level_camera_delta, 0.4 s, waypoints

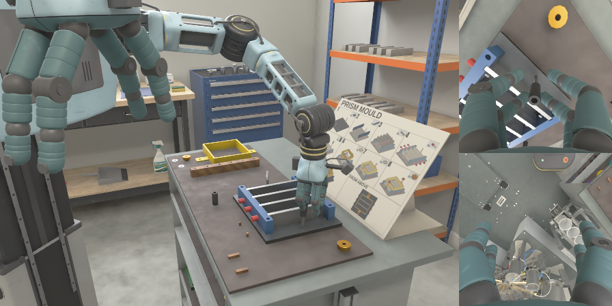R -112 84 288, 0 100 0, 46 0 89, 112, tips 19 -66 131, 19 66 131, -19 66 131, -19 -66 131. L 189 444 759, 3 100 3, -45 5 -89, 28, tips 18 23 131, 19 -22 131, -19 -15 130, -19 13 130. Base. Camera 539, -1 37 93, 100 3 0

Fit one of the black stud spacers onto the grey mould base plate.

R500500500500500500500 L500512500499500499501t500500500i500499500m500512496r500487495 B500500500
